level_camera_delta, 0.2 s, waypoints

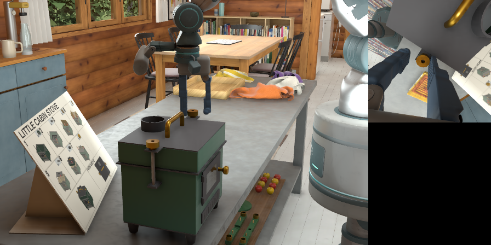R 8 331 1211, 0 100 0, -100 0 4, 44. Base. Camera 590, 0 29 96, 100 0 0

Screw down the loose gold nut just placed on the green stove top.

R496465497500492500500 B500500500
